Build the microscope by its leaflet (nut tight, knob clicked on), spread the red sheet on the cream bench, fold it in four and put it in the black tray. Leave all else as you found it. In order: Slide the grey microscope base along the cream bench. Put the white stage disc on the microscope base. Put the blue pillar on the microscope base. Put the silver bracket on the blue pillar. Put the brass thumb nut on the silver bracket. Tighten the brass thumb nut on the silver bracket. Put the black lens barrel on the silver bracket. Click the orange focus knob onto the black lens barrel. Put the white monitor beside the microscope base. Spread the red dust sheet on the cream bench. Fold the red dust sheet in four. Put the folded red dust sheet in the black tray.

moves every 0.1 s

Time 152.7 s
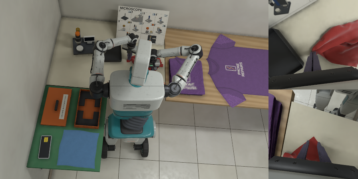C562 R576942521500600499400500490036e643840507 L539946558500600500593500464002e482857514

R500517499
R501517499
R500514500
R500510500
R500506500
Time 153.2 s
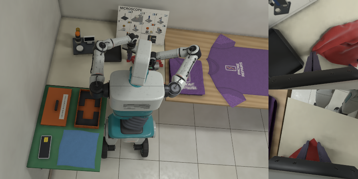C562 R576949521500600500400500490036e641845509 L539946558500600500593500464002e482857514

hold
hold
R500502499500499500490
R500502499500499500490
R500502500500499500490
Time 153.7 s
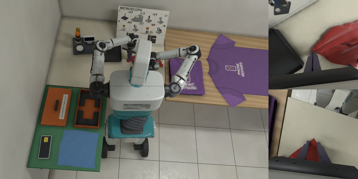C562 R576949521500600500401500489027e641845509 L539946558500600500593500464002e482857514

hold
R501502500500499500490
R501502499500500500490
R501502499499501500492
R500502499499502500492
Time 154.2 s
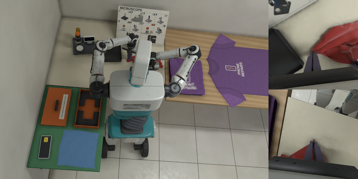C562 R576949521500600500401500490008e641845509 L539946558500600500593500464002e482857514

R500502500500501500495
hold
hold
hold
hold
hold
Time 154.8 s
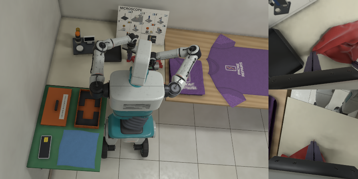C562 R576949521500600500400500490002e641845509 L539946558500600500593500464002e482857514

R501495501 L500494501
R502486503499499500500e502489496 L500487502
R503472506499498500500 L500476503
R504461510500497500500 L500468504
R506455515500496500500 L501462506501500499500
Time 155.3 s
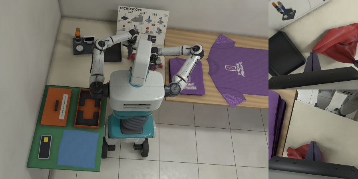C562 R578936524499600500401499486002e644839506 L539934560500600500593500464002e482852513

R508454519500495499500 L501459508502500499500
R509455522500493499500 L501457511504500499500e499475496
R510456525500492500500 L501457512505500498500
R512457527499492500500 L501457512505500498500
R511457528499492500500 L502457512505500498500
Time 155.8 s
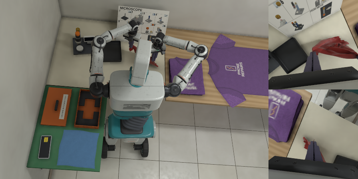C562 R583911538499600499404499473002e648832500 L539911566503600508593500464002e480840511

R511457528500491499500e495486497 L502457512505500498500
R511457527501491499500 L501457512505500498500
R511457527501492500500 L501457512505500498500
R512459529501492500500 L502459512505500498500
R513464533502490499500 L502463514506500497500
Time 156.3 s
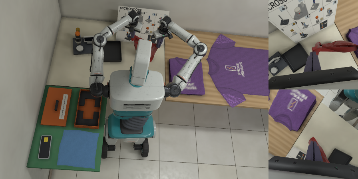C562 R590888553499600500409499458002e644826500 L540888572508598518593499464002e481831508

R515468536503489499500 L501468517508500497500
R517474541505488499500 L501473519509500497500
R518479544507487499500 L503478519510500496500
R518482544508487498500 L503481520511500496500
R516483541508488498500 L501483518510500497500
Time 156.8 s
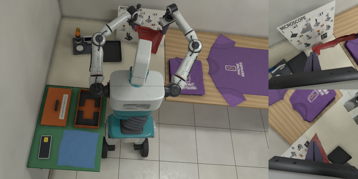C562 R599875575500600510422506438002e636825504 L542874582514593535593500463002e480826506

R513487531506491499500 L501487513507499498500
R510493520504494499500 L500492509504499498500
R505497511 L500496505503500499500
hold
L499500500500500500500
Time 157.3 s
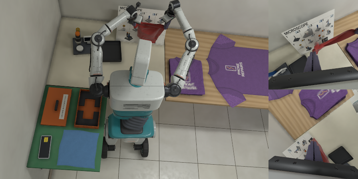C562 R601872583499599514427509433002e631825507 L542871586516590540593500464002e479825506

L500500500
hold
hold
hold
hold
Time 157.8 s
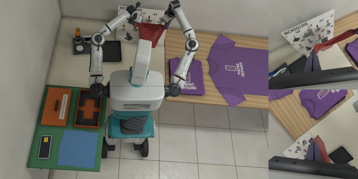C562 R602872583499599514427509433002e631825507 L542871586516590540593500463002e479825506

hold
hold
hold
hold
hold
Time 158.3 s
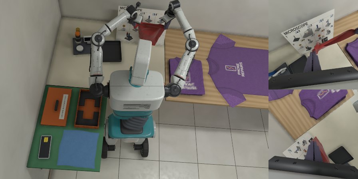C562 R602872583499599514427509433002e631825507 L542871586516590540593500463002e479825506

hold
hold
hold
hold
hold
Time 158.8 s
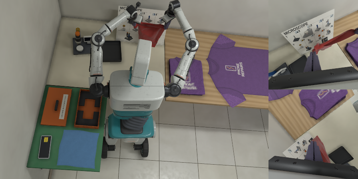C562 R602872583499599514427509433002e631825507 L542871586516590540593500463002e479825506

hold
hold
hold
hold
hold
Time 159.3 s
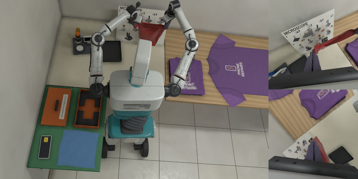C562 R602872583499599514427509433002e631825507 L542871586516590540593500464002e479825506

hold
hold
hold
hold
hold
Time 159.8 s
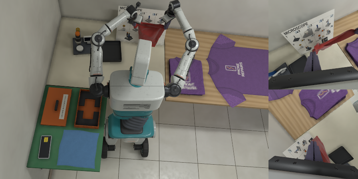C562 R602872583499599514427509433002e631825507 L542871586516590540593500464002e479825506

hold
hold
hold
hold
hold
R501503493499500500500 L499503493497500501500
